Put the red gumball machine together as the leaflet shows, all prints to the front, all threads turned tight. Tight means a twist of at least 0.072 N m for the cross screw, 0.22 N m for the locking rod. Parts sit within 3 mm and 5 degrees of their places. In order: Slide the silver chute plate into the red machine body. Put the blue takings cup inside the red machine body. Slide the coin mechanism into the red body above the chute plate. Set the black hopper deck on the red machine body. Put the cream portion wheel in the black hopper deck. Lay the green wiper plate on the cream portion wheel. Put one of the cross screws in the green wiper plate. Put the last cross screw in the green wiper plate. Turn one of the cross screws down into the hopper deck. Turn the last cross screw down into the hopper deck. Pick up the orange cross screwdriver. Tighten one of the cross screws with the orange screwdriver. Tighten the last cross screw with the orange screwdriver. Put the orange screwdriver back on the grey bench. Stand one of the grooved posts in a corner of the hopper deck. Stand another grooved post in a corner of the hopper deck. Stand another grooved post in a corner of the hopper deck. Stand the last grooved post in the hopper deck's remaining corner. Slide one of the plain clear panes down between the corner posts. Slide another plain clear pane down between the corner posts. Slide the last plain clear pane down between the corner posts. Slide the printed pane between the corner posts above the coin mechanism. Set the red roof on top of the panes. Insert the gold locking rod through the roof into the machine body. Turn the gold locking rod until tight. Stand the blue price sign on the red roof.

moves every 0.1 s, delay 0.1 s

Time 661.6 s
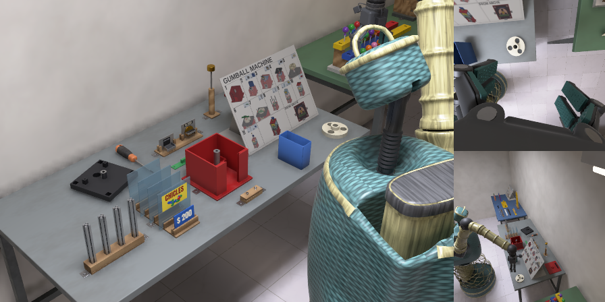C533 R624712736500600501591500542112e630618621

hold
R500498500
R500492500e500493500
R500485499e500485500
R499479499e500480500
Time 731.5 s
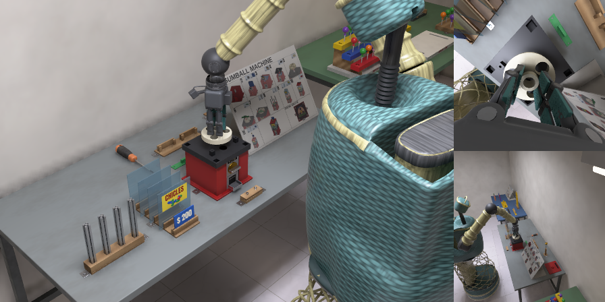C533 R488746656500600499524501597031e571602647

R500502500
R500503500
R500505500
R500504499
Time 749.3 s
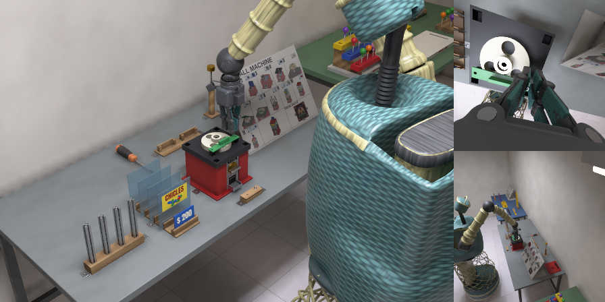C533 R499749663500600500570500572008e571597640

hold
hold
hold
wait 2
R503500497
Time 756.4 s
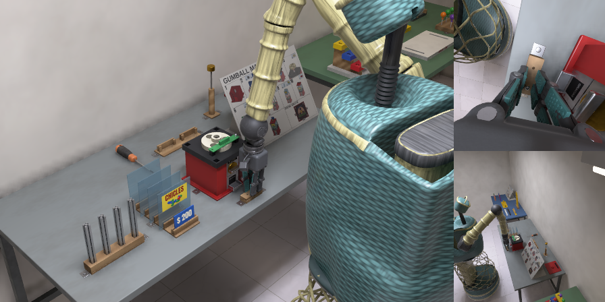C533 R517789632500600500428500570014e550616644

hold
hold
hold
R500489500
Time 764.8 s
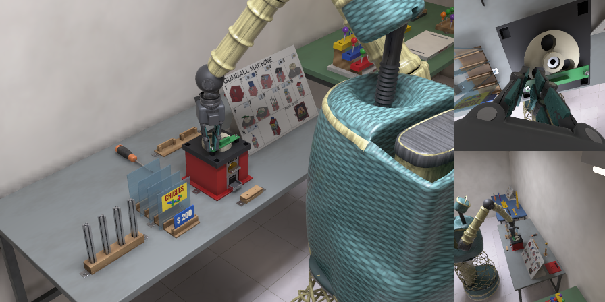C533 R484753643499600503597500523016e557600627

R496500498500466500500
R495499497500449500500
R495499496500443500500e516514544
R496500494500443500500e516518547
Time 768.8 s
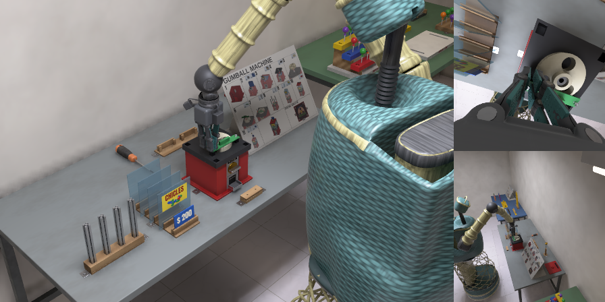C533 R482753642498600502573500568008e562605643

R505500503501544500500
R502500501501521500500
hold
hold
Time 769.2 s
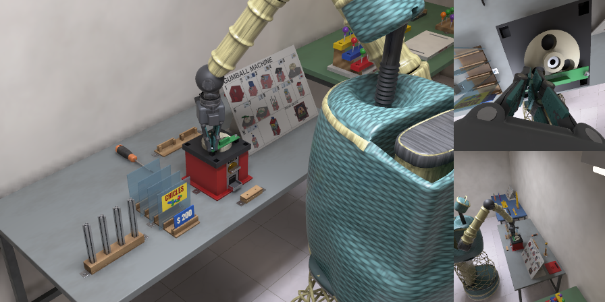C533 R484753643499600503597500523008e557601629

hold
R500500500500499500510
R500500500500500500508
hold
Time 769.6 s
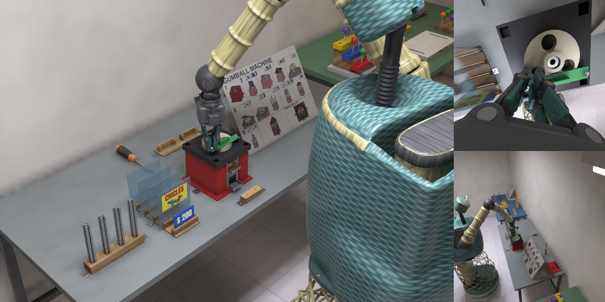C533 R484753643499600502597500524014e557601629

hold
R500500500500495500500
R498500499500475500500
R495500497500454500500
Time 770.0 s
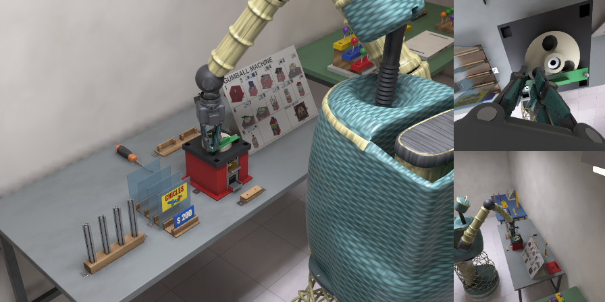C533 R483753643499600503592500539016e559601632

R494500496500445500500e515514543
R495500495500443500500e517517546
R497500494500443500500e516519544
R498500493500443500500e515522543
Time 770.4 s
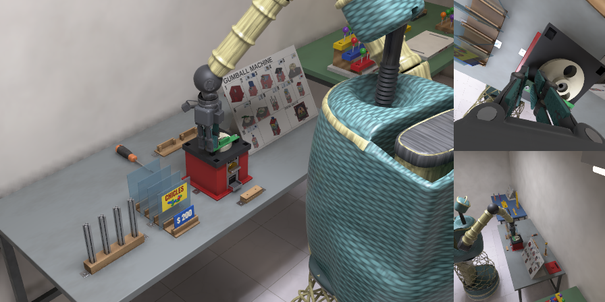C533 R481753641498600502540499592016e564606646

R499500493499444500500
R501500493499444500500
R503501493500443500500e513527536
R504501494500443500500e512528534
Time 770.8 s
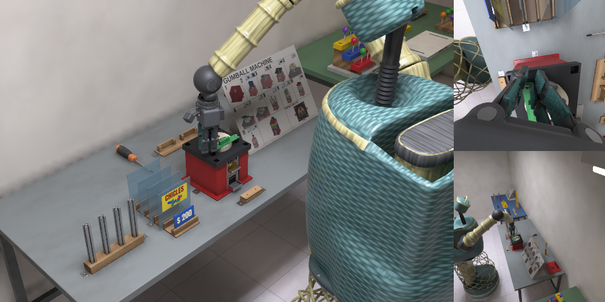C533 R481753638498600499456500590016e570616664

R505500495500443499500e512528532
R505501496500443500500e511528529
R506501498499445500500e511527525
R507501499499446499500e510525522
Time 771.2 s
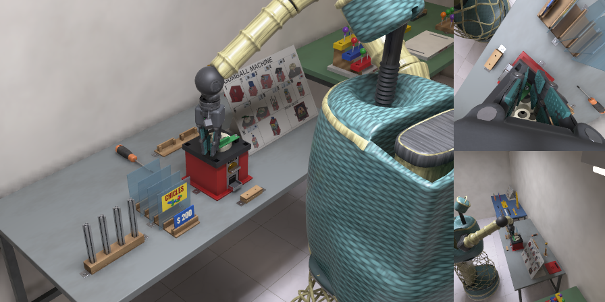C533 R484753636499600498403500523016e576628678

R507501500500447500500e509524520
R506501501500447500500e509523519
R505501503500448499500e507522516
R504502504499448499500e506521514
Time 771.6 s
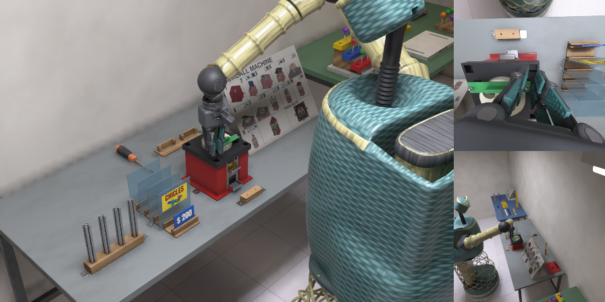C533 R487753636501600499416500445016e580639687

R503502503499460500484e506516511
R501502502500482500500
R500502500500496500500
hold
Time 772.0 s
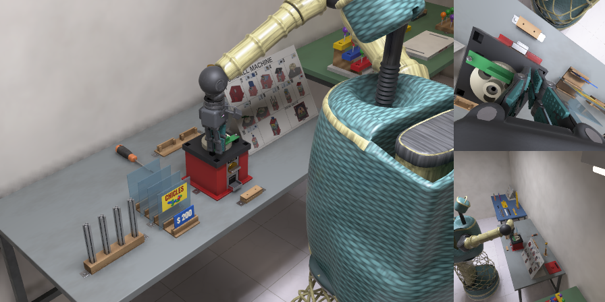C533 R488753638502600499450501414008e582645691

hold
hold
R498502498500512500500
R496502496500533500500e494489492
R495502496500548500500e493485489
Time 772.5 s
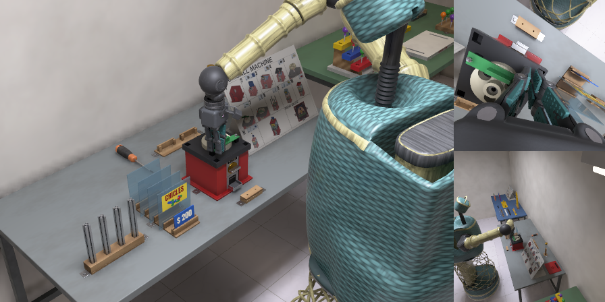C533 R488753637502600499444500417008e582644691

R494502496500553500500e492481486
R493501498500553500500e491479483
R493501499500554500500e490477481
R493501500500556500500e490476479
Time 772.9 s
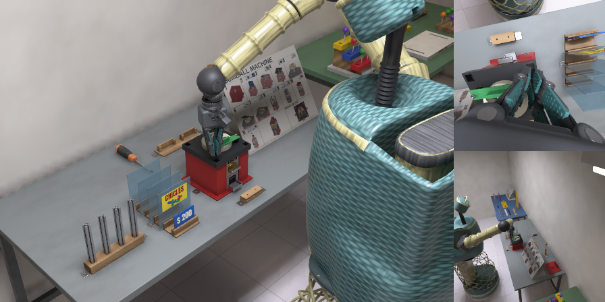C533 R485753636501600498403500477008e578636685

R493501502500556501500e490475477
R494501503500556501500e489475475
R495501504500557500500e488474472
R496501505500557500500e488474468
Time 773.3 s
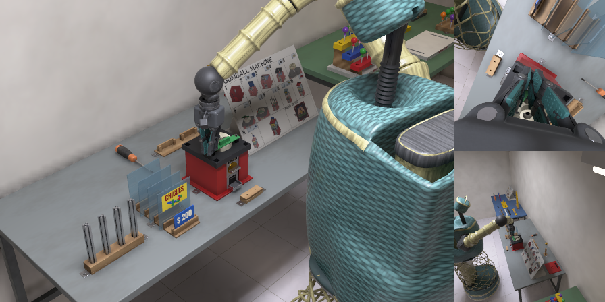C533 R482753636498600498418500557008e574625675

R497501506500558500500e487473465
R499501507501558500500e486473462
R500501507501558500500e485474460
R502501507501558500500e485476458
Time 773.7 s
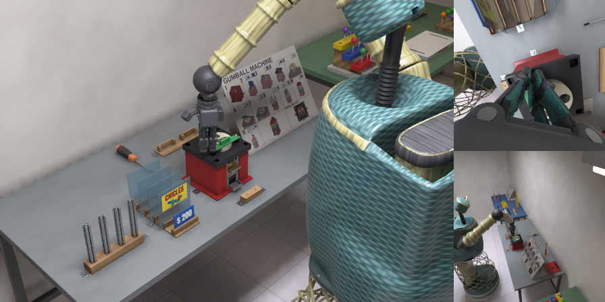C533 R481753639498600500492500600008e569614661

R503501506501557501500e484477455
R504501505501557500500e483480453
R505501504501557500500e483483452
R506501503502555500500e484486454
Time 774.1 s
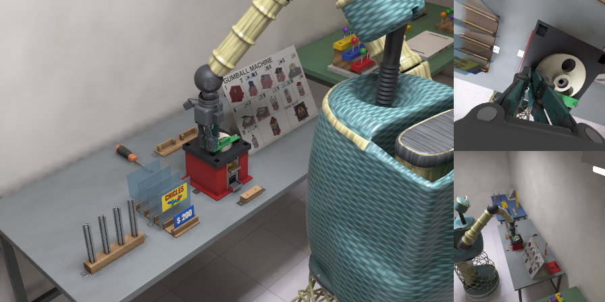C533 R482753642498600501571501570008e562605643

R504501502502535500500e488492469
R501501500501512500500e494497487
R500501500500502500500
hold
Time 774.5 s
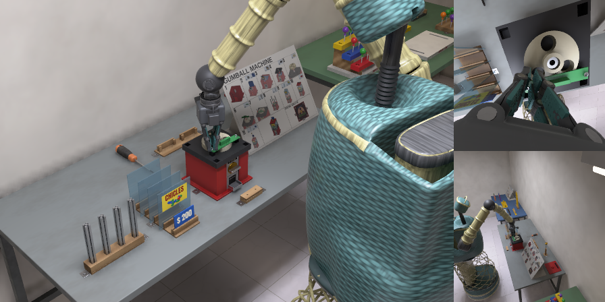C533 R484753643499600503597500524008e558601631

R500501500500500500510
R500501500500500500508
hold
R500501500501499500497
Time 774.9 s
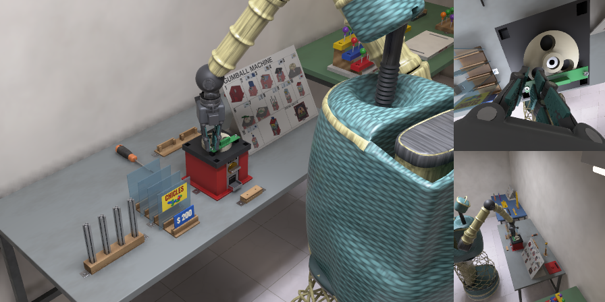C533 R484753643499600502597500523017e558601631

R500501500501499500492
hold
R500501500500499500507
hold
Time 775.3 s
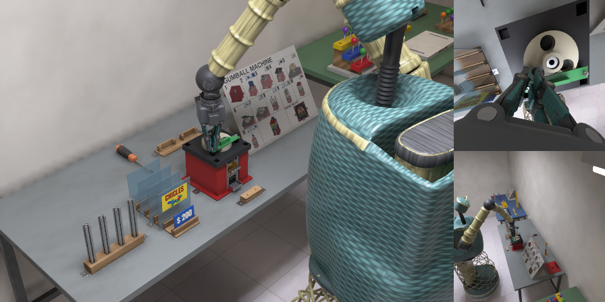C533 R484753643499600503597500523009e558601631

hold
hold
R499501499500497500500
R497501498500478500500
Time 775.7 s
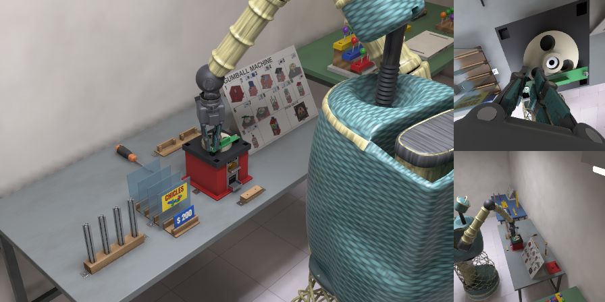C533 R484753643499600503597500523015e558601631

R495500497500455500500
R494500497500444500500
R495500496500442500500e516518545
R496500493500443500500e516521546
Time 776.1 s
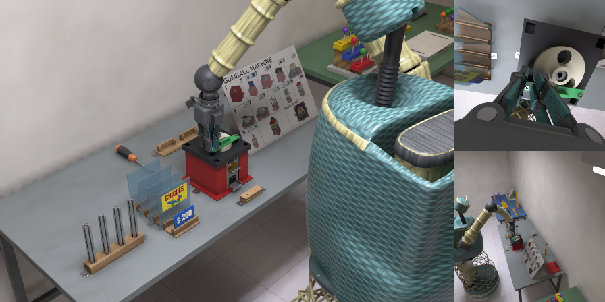C533 R482753642498600502570500572016e562604642

R498501493500443500500
R500501493499443500500
R501501493499443500500e514527539
R502501494500443500500e513528537
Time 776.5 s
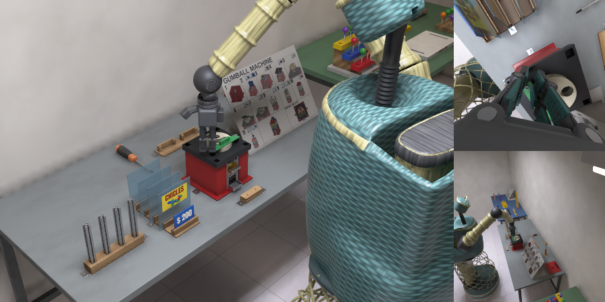C533 R481753639498600500489500599016e569614661

R503501494500444500500e512528534
R504501495499445500500e511528530
R505501496499445500500e511527527
R506501498500445500500e510527525
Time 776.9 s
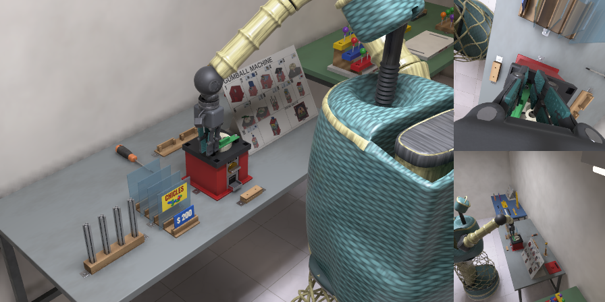C533 R483753636499600498417500556016e574626676

R507501499500446500500e510525522
R507501500499447500500e509524520
R506501501499447500500e509523518
R505501503500448500500e508522516
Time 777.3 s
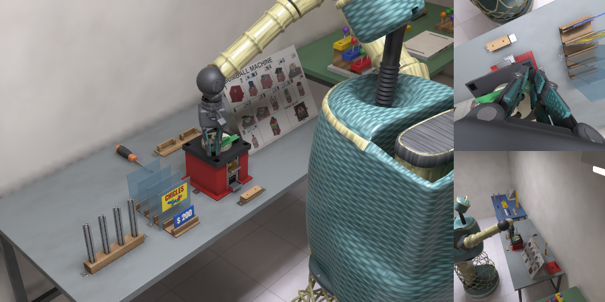C533 R486753636500600498403500476016e579637686

R504502504500449499500e506521514
R503502503500457499484e504517511
R501502502500477500500
R500502500499493500500
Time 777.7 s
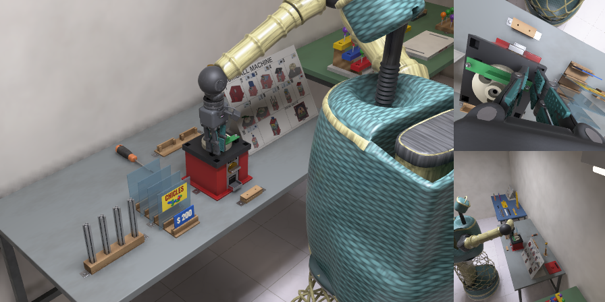C533 R488753637502600499444501417016e582645691

hold
R499502499500509500500
R497502497500529500500
R496501496500546500500e493484488
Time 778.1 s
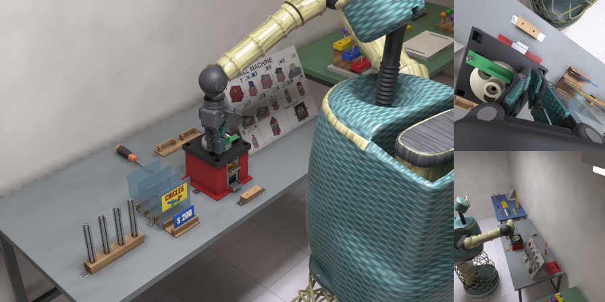C533 R488753638502600499446500416008e582645692

R494501496500552500500e492483487
R494501497500553500500e491481485
R493501498500554500500e490479482
R493501499500555500500e490477480
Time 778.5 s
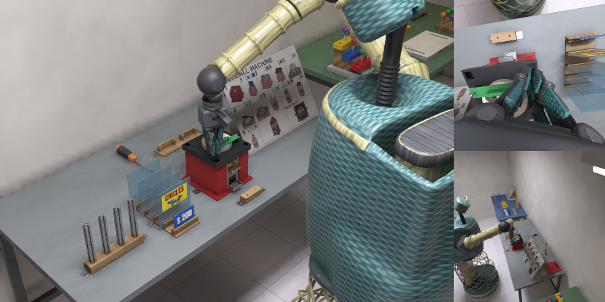C533 R486753636501600498403500474008e579637686

R493501501500555500500e490476478
R494501502500555500500e490476477
R494501504500556501500e490475475
R495501505500556501500e489473471
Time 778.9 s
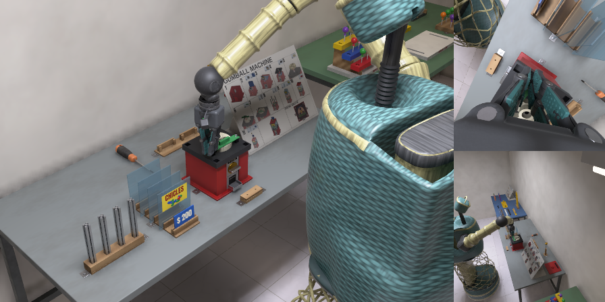C533 R482753637499600498422500563008e573624674

R496501506500557500500e488473467
R497501507500557500500e487473464
R499501507501557500500e486474462
R501501507501557500500e485475459
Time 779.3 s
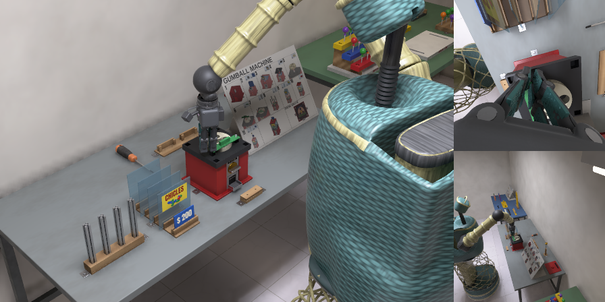C533 R481753639498600499487501599008e570616663

R502501506501557500500e485477457
R504501506502557500500e483479454
R505501505502557500500e483481454
R506501504501556500500
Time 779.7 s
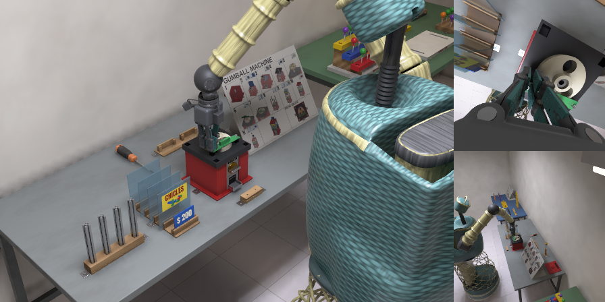C533 R482753642498600501568500573008e563606645

R504501502501539500500
R502501501501516500500
hold
hold
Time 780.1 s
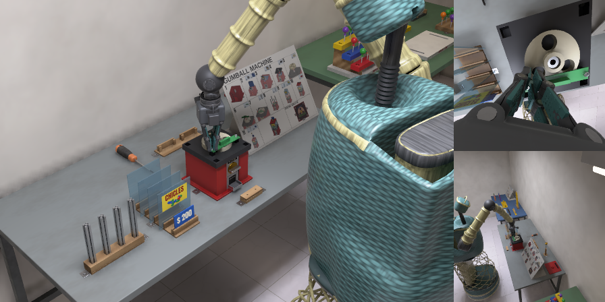C533 R484753643499600503597500524008e559601632

hold
R500501500500499500510
R500501500500499500508
hold
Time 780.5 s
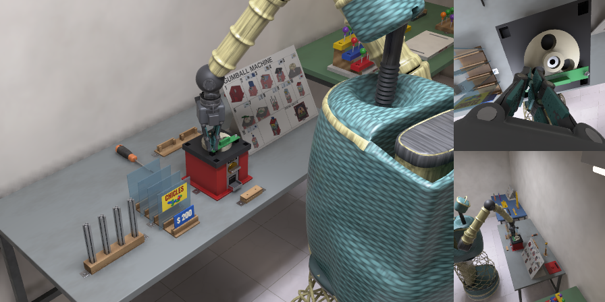C533 R484753643499600502597500523013e559601632

hold
hold
hold
R499501500501492500500
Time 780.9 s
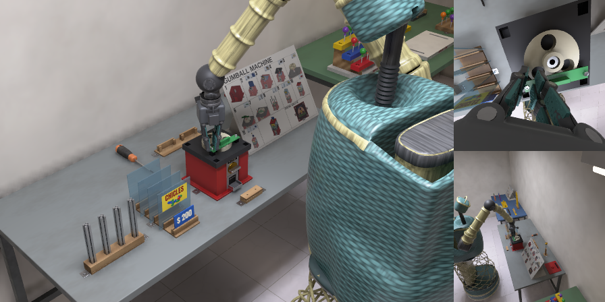C533 R484753643499600502597500523016e559601632

R496501498500470499500
R494500497500451499500e513513538
R495500497500444500500
R496500495500442501500
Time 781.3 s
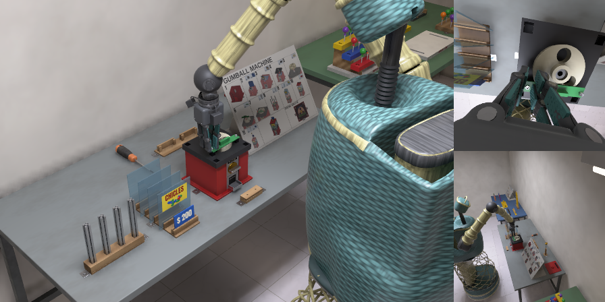C533 R482753642499600502573499568016e562604641

R497500493499442500500e515522544
R498501492499443500500e515525544
R500501493500444500500e514526540
R502501493500444500500
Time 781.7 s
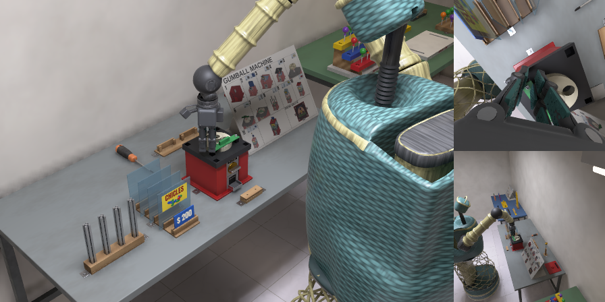C533 R481753639498600500493500600016e568613659

R502501494500443500500
R503501495499443500500e512528532
R505501496499444500500e512529531
R506501497499446500500e511527527
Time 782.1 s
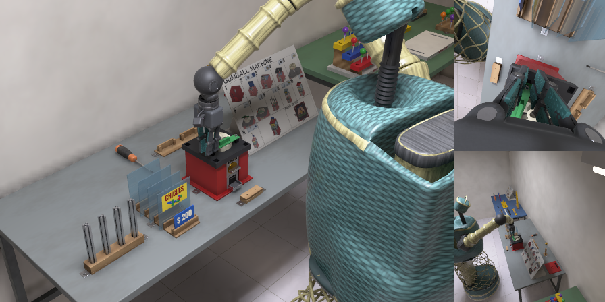C533 R482753637499600498419500559016e574625674

R506501497500446500500e510526523
R506501499500446500500e510525521
R506501501500447500500e509524519
R506501502499448500500e508522517
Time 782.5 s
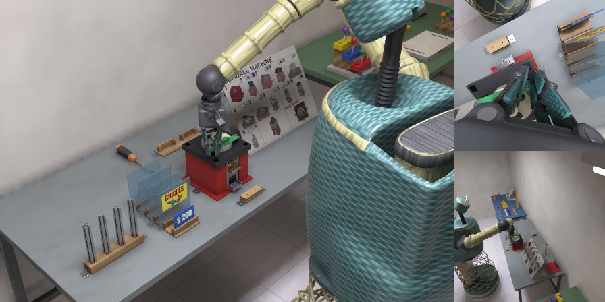C533 R485753636500600498402500480016e578636685

R506501502499448499500e507521515
R504502504500448499484e506521513
R503502503500462500500e505515509
R501502501499484500500
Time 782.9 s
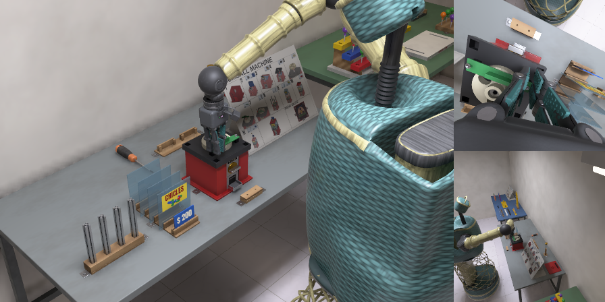C533 R488753637502600499443501418008e582645691

hold
R500502500500500500500
R499502498500514500500
R497502496500536500500e493487491
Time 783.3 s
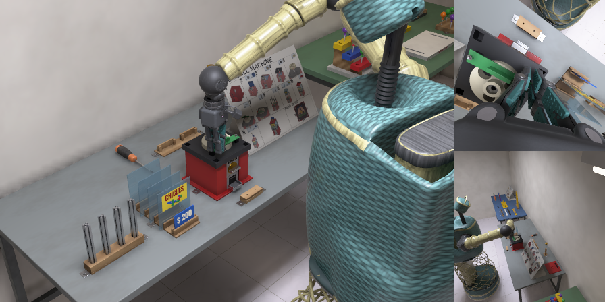C533 R488753638502600499448500415008e583647693

R495502496500549500500e492483488
R494502496500552500500e491481486
R494502497500553500500e490480484
R493502499500555500500e490478482
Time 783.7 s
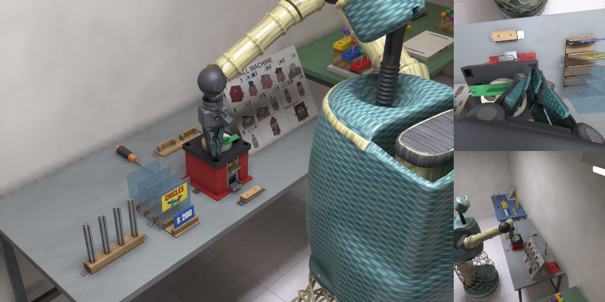C533 R486753636500600498405500470008e580640688

R493502500500556500500e490477480
R493502502500555500500e489476477
R494501503500555500500e489475475
R495501504500557500500e489474473
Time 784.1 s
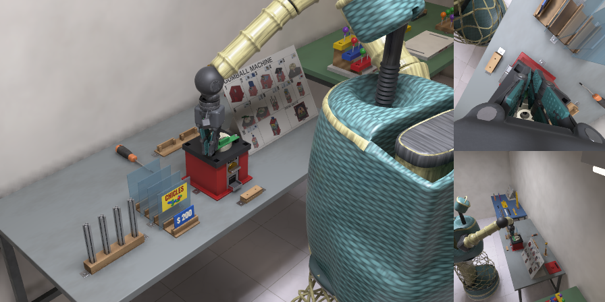C533 R483753636499600498413500550008e576630679

R496501505501558500500e488473470
R497501506501558500500
R498501507500558500500
R500501507501558500500e486473461
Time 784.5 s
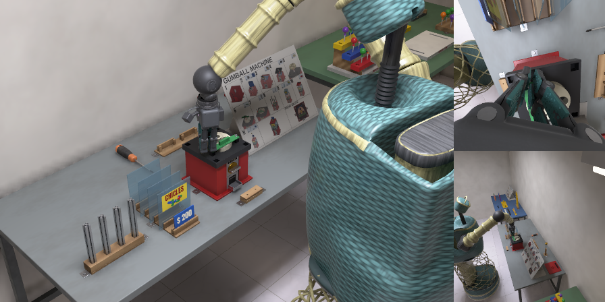C533 R481753639498600499483500598008e571619667

R502501507501558500500e485474459
R503501506501557501500e485476457
R504501506502557500500e484478454
R506501505501557500500e483481453
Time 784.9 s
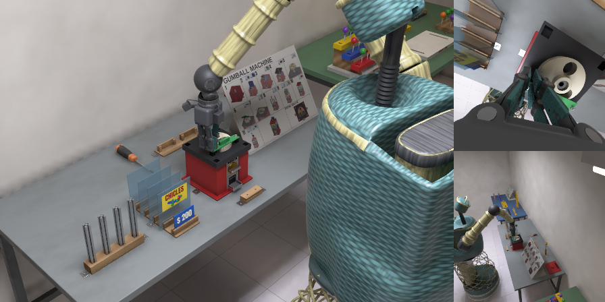C533 R482753642498600501565500576008e565608650

R506501504501553500500e484485456
R504501502501533500500e489492471
R501501501501512500500e495497488
hold
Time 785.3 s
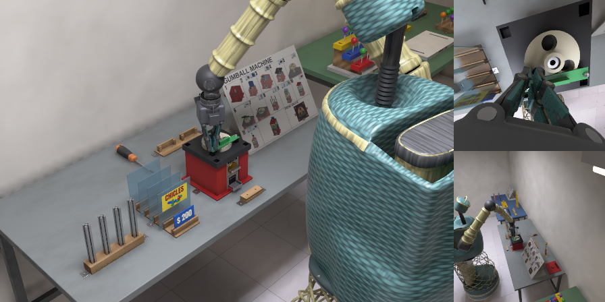C533 R484753643499600502597500524008e560602635

hold
R499501500501499500510
R499501500501499500508
hold
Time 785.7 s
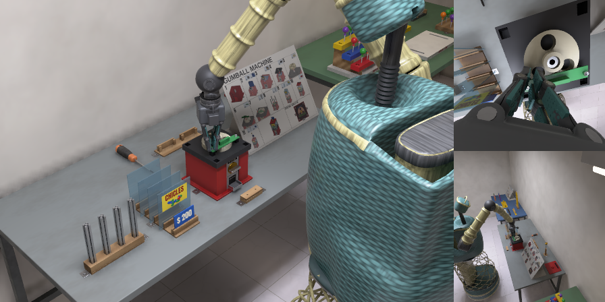C533 R484753643499600503597500523015e559602634

hold
hold
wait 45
R500501500500495500500
R497501499500475500500
